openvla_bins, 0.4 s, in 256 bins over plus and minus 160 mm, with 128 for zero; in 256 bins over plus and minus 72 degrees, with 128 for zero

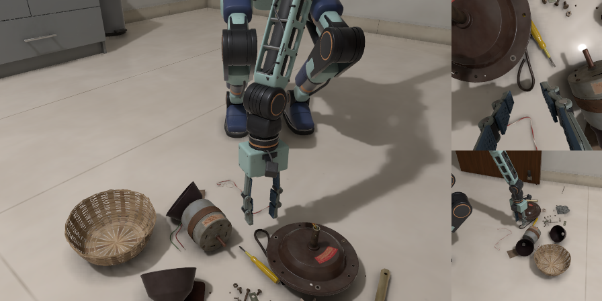R 85 147 836, 2 88 47, -93 19 -31, 52. Camera 636, 0 -85 -53

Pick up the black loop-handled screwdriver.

128 134 131 128 128 128 95
